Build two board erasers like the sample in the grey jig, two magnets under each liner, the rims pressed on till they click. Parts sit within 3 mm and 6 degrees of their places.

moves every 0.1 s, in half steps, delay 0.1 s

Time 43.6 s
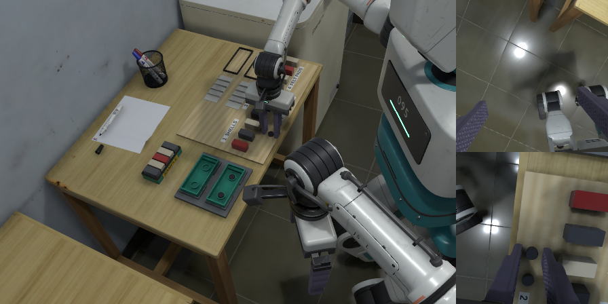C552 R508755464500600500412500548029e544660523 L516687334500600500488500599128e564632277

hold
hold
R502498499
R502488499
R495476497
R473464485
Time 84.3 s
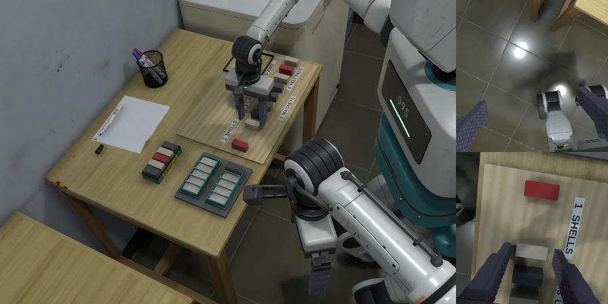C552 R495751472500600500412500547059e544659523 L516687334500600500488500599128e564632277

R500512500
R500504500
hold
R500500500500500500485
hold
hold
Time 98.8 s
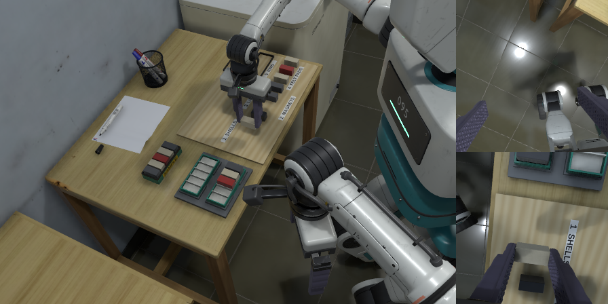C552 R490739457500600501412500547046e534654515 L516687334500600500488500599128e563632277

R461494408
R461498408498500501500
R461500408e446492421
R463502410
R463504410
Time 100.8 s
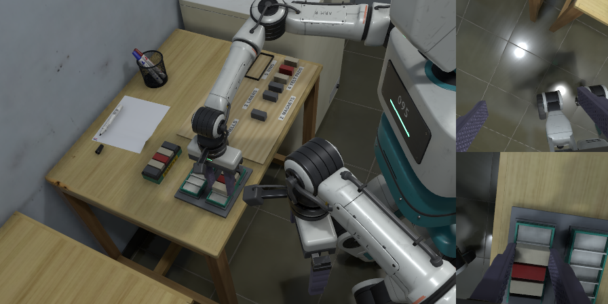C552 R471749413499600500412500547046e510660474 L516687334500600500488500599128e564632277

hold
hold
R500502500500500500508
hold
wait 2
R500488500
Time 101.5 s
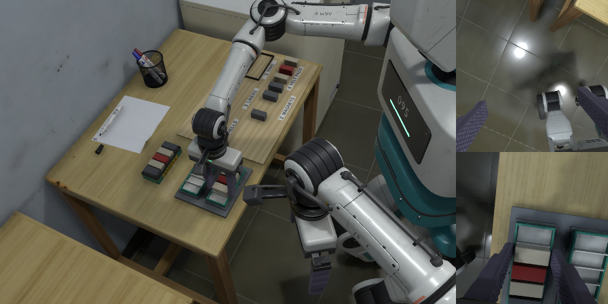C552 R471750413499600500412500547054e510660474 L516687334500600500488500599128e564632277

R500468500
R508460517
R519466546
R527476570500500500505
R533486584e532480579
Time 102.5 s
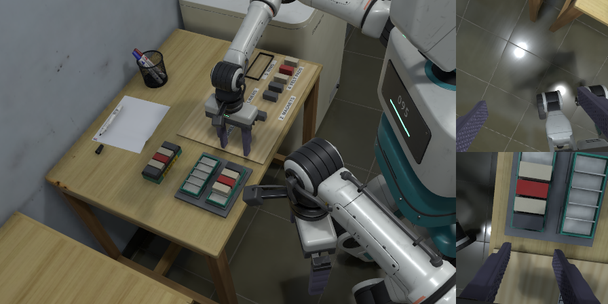C552 R484740444499600499412499547059e527654507 L516687334500600500488500599128e564632277

R537504590
R536508591
R535510590
R534514585
R532518579
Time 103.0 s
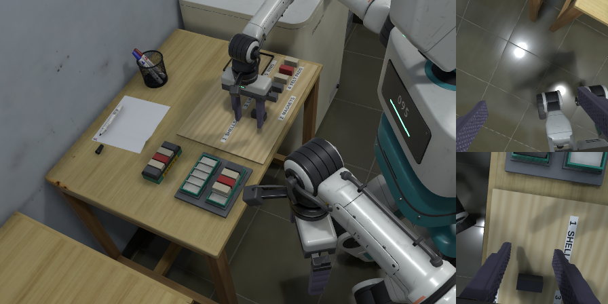C552 R495742469499600499412499547059e547658525 L516687334500600500488500599128e564632277

R528522565
R518524542
R509520521
R503510508
hold
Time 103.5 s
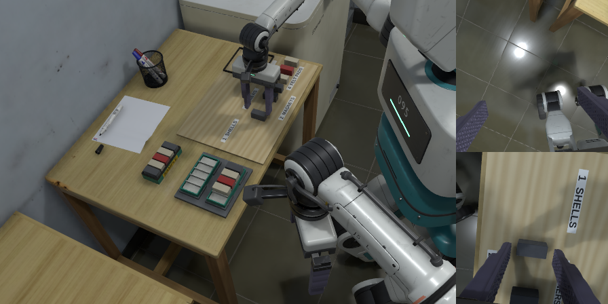C552 R500747482499600500412500547059e556661529 L516687334500600500488500599128e564632277

hold
R500518500
R500534500e485498494 Le500502500
R498530501
R497516500500500500500
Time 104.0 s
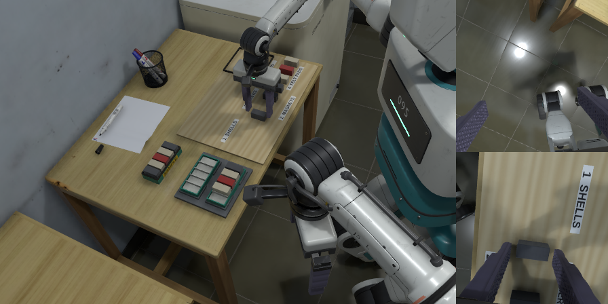C552 R500751482500600500412500547059e555661529 L516687334500600500488500599128e564632277

R502508499
hold
R500500500
R500500500500500500485
hold
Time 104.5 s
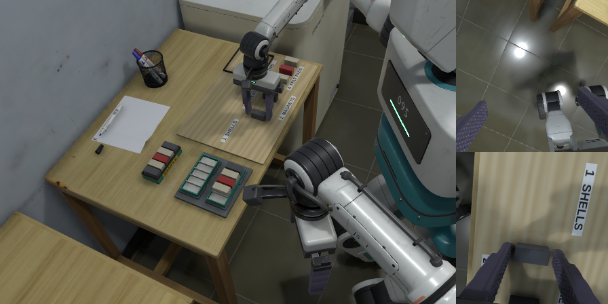C552 R500754482500600500412500547059e554661528 L516687334500600500488500599128e563632277

R500500500
hold
R498496497
R492472481
R485450461
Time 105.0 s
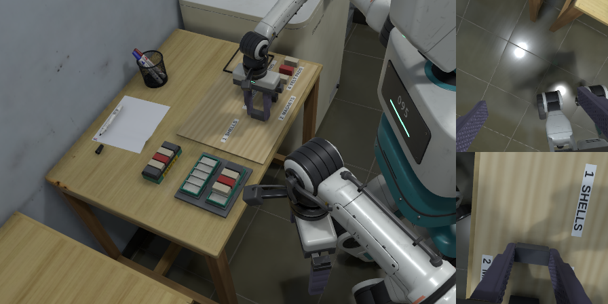C552 R500753481500600500412500547046e554661528 L516687334500600500488500599128e563632277

R476450440
R469460425
R466472417
R463480414
R462484413e431480437
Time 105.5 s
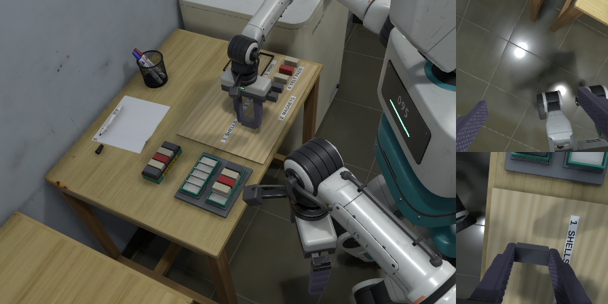C552 R492741462500600500412500547046e540656520 L516687334500600500488500599128e563632277

R464486412e437482435
R464490412e441490432
R462494413e445494426
R462496413e450496423
R464498412
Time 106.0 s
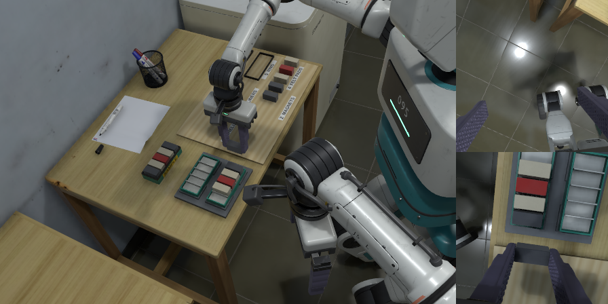C552 R480738435500600501412500547046e519652496 L516687334500600500488500599128e563632277

R464500412
R462504413
R466508417
R470510427
R477514444
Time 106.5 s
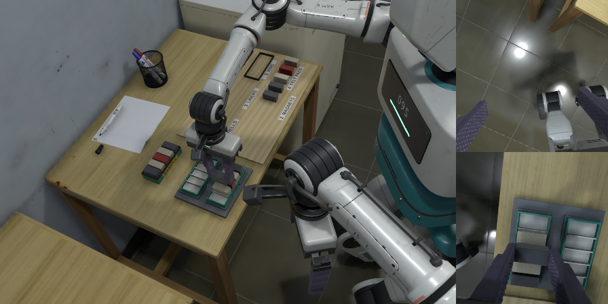C552 R470740412500600501412500547046e510655473 L516687334500600500488500599128e563632277

R486516465
R490510485
hold
R500500500
hold
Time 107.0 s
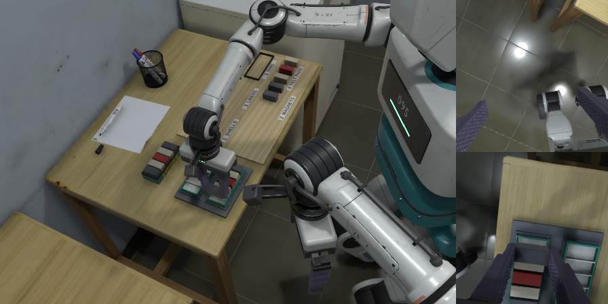C552 R468742407500600500412500547046e509657468 L516687334500600500488500599128e563632277

R500502500
R500516500
R501530502
R501528502
R500518500
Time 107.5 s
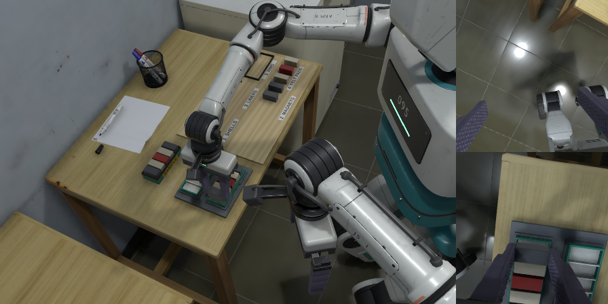C552 R468747407500600500412500547046e509660468 L516687334500600500488500599128e563632277

R500514500
R500512500
R500508500
hold
hold
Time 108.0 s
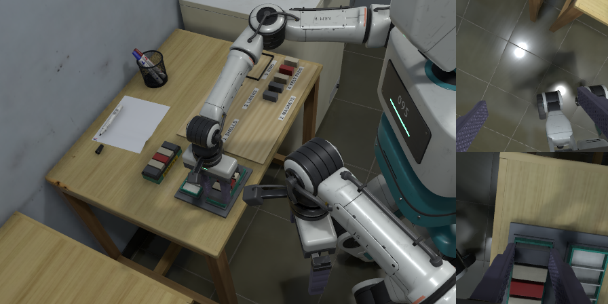C552 R468749407500600500412500547046e509661467 L516687334500600500488500599128e563632277

R500500500500500500508
hold
hold
hold
R500490500
R500474500
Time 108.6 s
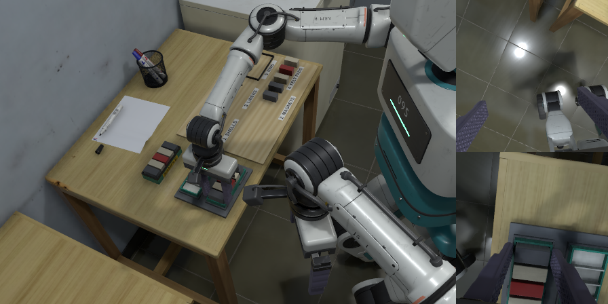C552 R469749407500600500412500547054e509661467 L516687334500600500488500599128e563632277

R508466517
R521468547
R531474575499500498505e521472582
R537484590e530476593
R543490594e535484590
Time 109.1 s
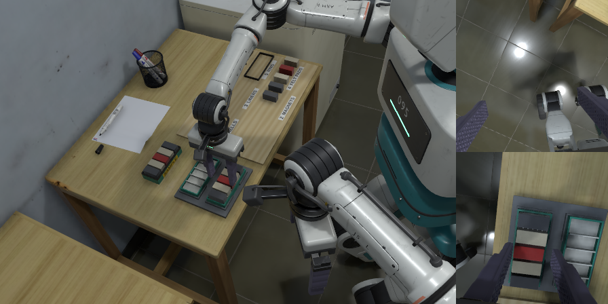C552 R475741422499600499412500547054e513654484 L516687334500600500488500599128e563632277

R543494594
R541496595
R542498596502500499500
R541500595
R541500595
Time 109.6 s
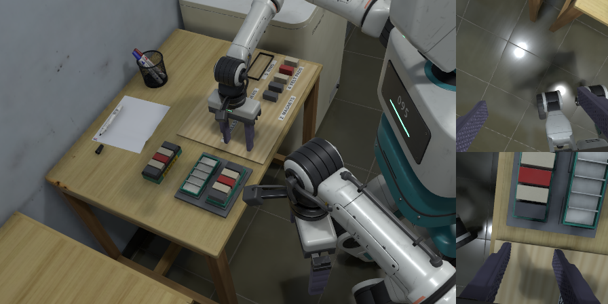C552 R486740446499600499412500547059e525653504 L516687334500600500488500599128e563632277

R541502595
R541504595
R541504595e581512558
R541506595e583516551
R541508595
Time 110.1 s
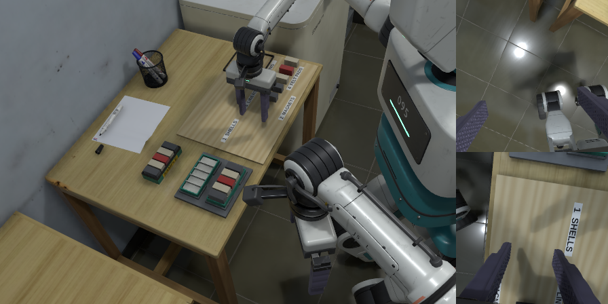C552 R498741475499600499412500547059e551658527 L516687334500600500488500599128e563632277

R543510594
R540514590
R535516584
R529520569
R519524546
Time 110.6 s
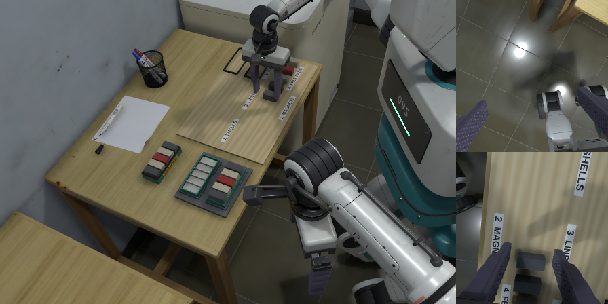C552 R508744497500600499412500547059e571664534 L516687334500600500488500599128e563632277

R511520524
R505508509
hold
hold
R499518498
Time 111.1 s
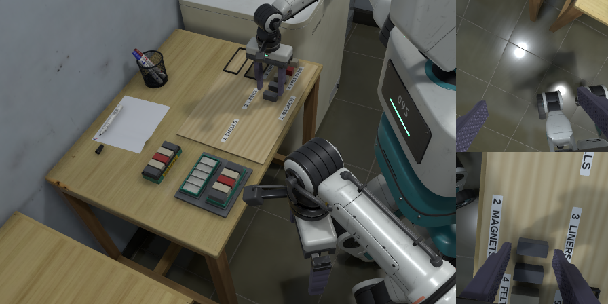C552 R511747502500600500412500547059e577666535 L516687334500600500488500599128e563632277

R499534498
R500530500
R500518500
hold
hold
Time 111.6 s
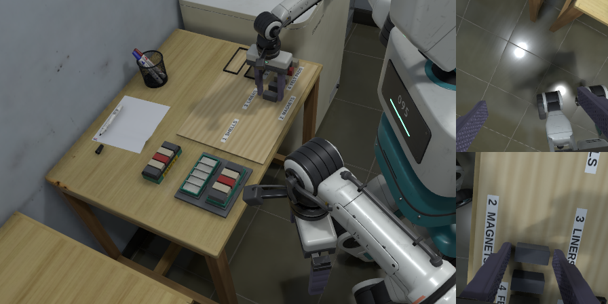C552 R510754501500600500412500547059e575665534 L516687334500600500488500599128e563632277

R500500500500500500485
hold
hold
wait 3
R498496497
R483476478
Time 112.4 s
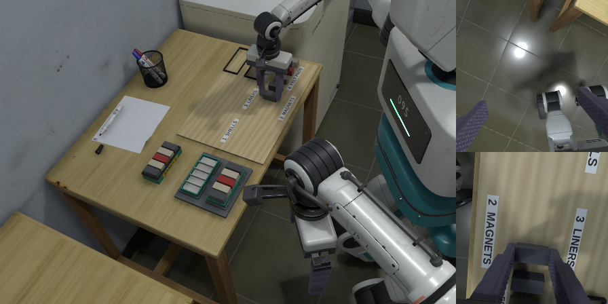C552 R510754501500600500412500547046e575665534 L516687334500600500488500599128e563632277

R465456456
R451456437
R442468426e411472471
R439480418e401466461
R436484418
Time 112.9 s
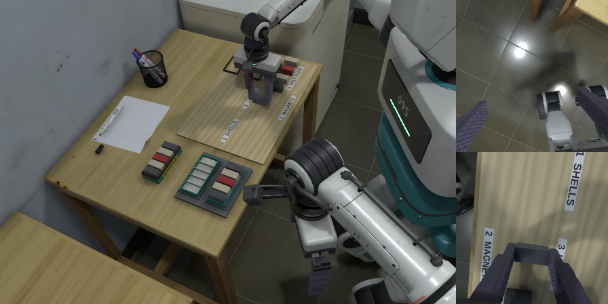C552 R498744486500600500412500547046e554659528 L516687334500600500488500599128e563632277

R437490417
R437494417
R436496418
R436498418
R435500417
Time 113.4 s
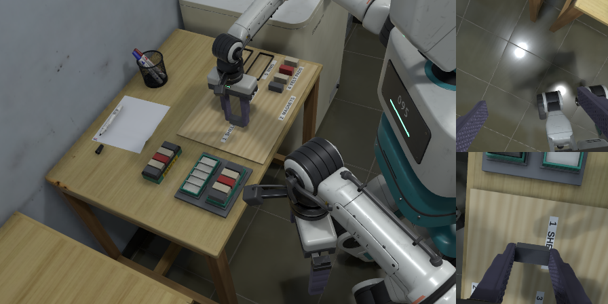C552 R482742465501600500412501547046e534655515 L516687334500600500488500599128e563632277

R437502417e438494421
R440506423
R446510431
R461516450
R474518467500502503500
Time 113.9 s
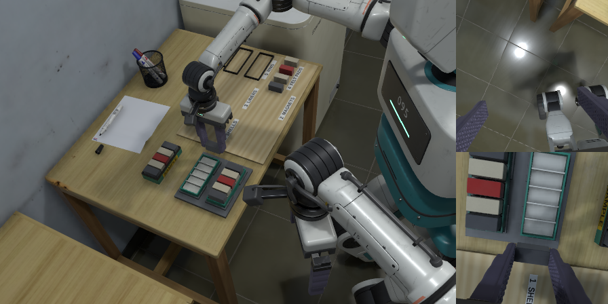C552 R464744442501600500412501547046e516656490 L516687334500600500488500599128e563632277

R488510484
hold
hold
R498500501
hold
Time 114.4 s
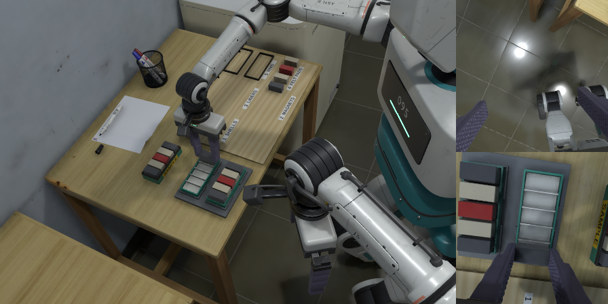C552 R462746439500600500412500548046e515657488 L516687334500600500488500599128e563632277

R500502500
R500502500500498500500
R498506501
R498510501
R500514500
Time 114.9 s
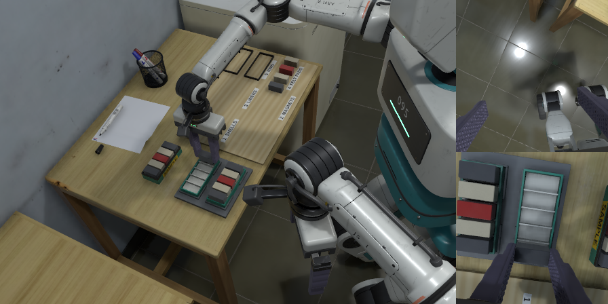C552 R461746439500600500412500547046e514658488 L516687334500600500488500599128e563632277

R500514500
R500510500
R501506502
hold
hold
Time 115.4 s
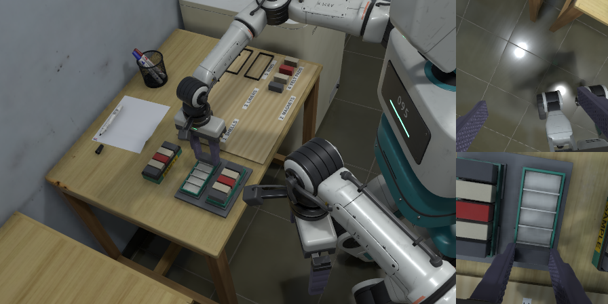C552 R461749439500600500412500547046e514659488 L516687334500600500488500599128e563632277

R500502500500500500508
hold
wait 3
R500500500
R500488500
R500468500
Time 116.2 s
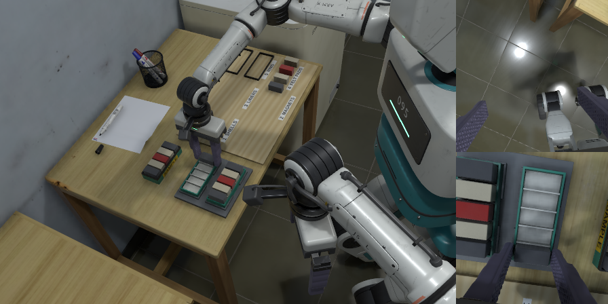C552 R462749439500600500412500547054e514659488 L516687334500600500488500599128e563632277

R510460515
R528464542
R546474565499500498505
R555484576
R559490581
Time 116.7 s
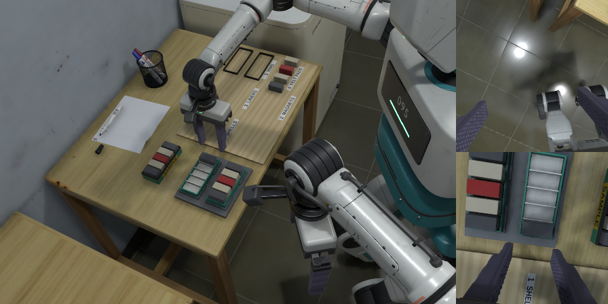C552 R469740450499600499412500547056e523654503 L516687334500600500488500599128e563632277

R560494583502500499500
R560496583e565498566
R559498581e573500564
R559500581
R560502583
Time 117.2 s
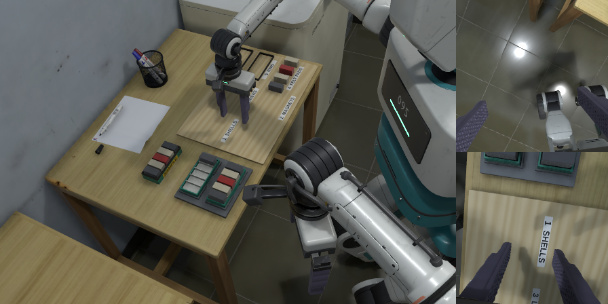C552 R486739472499600500412499547059e544655522 L516687334500600500488500599128e564632277

R560502583
R560502583
R559504581
R557506582
R558508584
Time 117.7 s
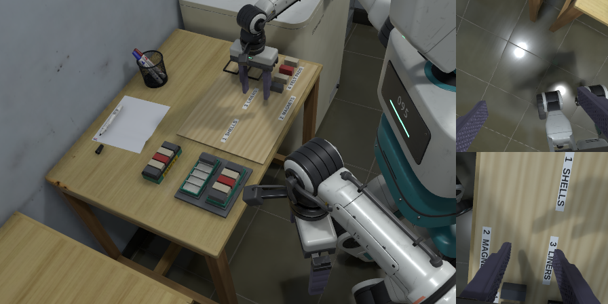C552 R501740493499600500412500547059e565662532 L516687334500600500488500599128e563632277

R560512583
R556516578
R551518572
R543522558
R528524542e535516496
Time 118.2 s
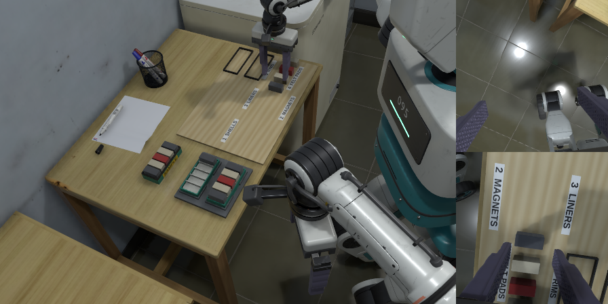C552 R517743515500600499412500547059e589671535 L516687334500600500488500599128e563632277

R514520522
hold
R501502502
R500500500
hold
R500510500
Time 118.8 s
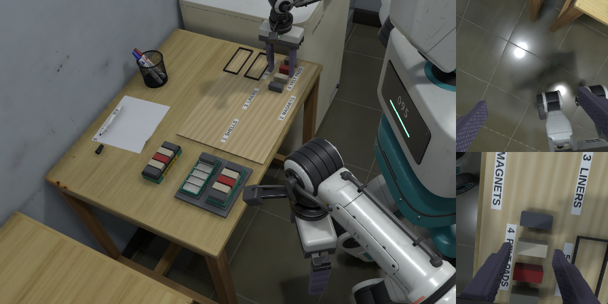C552 R521747521500600500412500547059e595673534 L516687334500600500488500599128e563632277

R500528500
R500534500
R499524498
R500512500
hold
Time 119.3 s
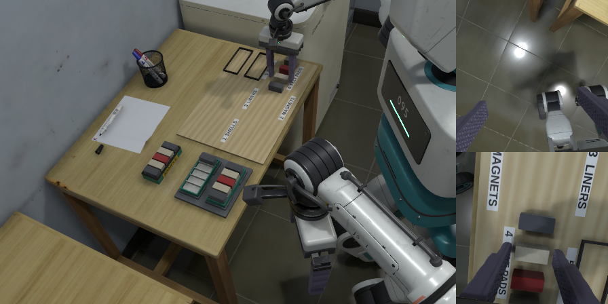C552 R521753521500600500412500547059e593672534 L516687334500600500488500599128e563632277

R500500500
R500500500500500500485
hold
hold
hold
R500498500
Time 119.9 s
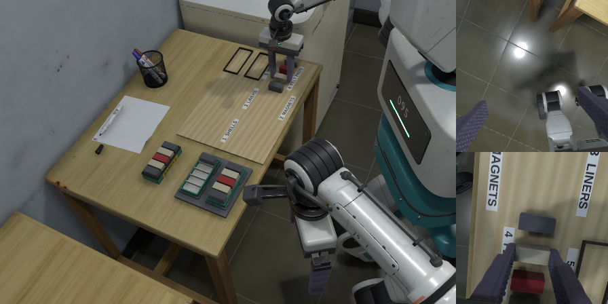C552 R521754521500600500412500547046e593672534 L516687334500600500488500599128e563632277

R500484500
R496470495
R486458478
R471452457
R456460438
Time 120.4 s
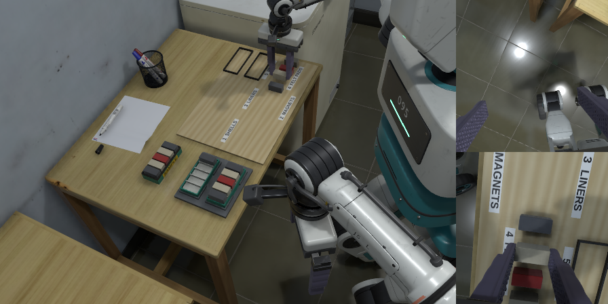C552 R519748519500600500412500547046e592671535 L516687334500600500488500599128e563632277

R448472427
R445480424
R446484421
R444486419
R443490420e409462472
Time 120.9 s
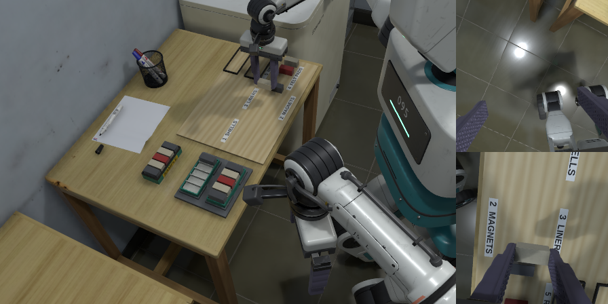C552 R505740499500600500412500547046e571664534 L516687334500600500488500599128e563632277

R443492420
R443492420
R444496419
R444496419
R444498419
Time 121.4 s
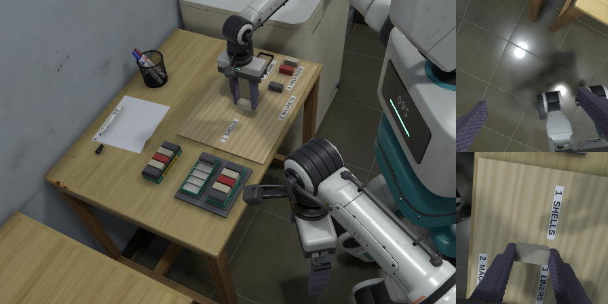C552 R488737474501600500412500547046e541654520 L516687334500600500488500599128e563632277

R443500420e427484436
R443502420e434484432
R444502422
R443504420
R443506420
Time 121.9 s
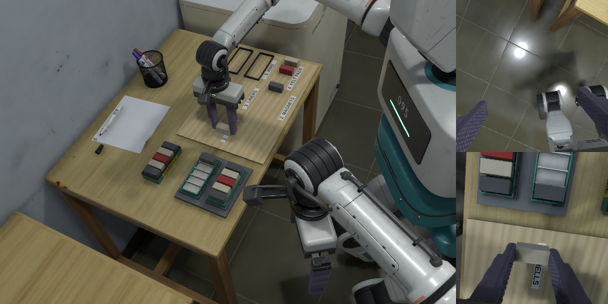C552 R472738452501600500412500547046e522652500 L516687334500600500488500599128e563632277

R446510425
R454512435
R466516450
R477516467
R489510486
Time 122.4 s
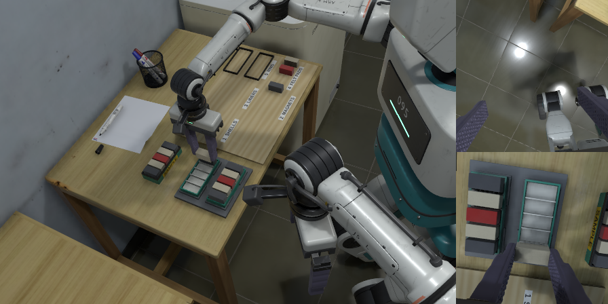C552 R459741434501600500412501547046e513656482 L516687334500600500488500599128e563632277

hold
hold
hold
hold
R498516501
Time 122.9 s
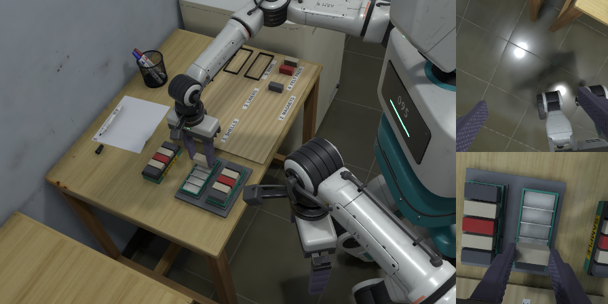C552 R459742433500600500412500547046e512656482 L516687334500600500488500599128e563632277

R498532501
R501530502
R500518500
R500514500
R500512500
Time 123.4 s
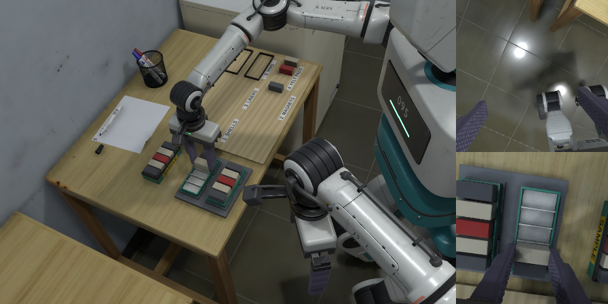C552 R458748434500600500412500547046e512660482 L516687334500600500488500599128e563632277

R500508500
hold
hold
R500500500500500500508
hold
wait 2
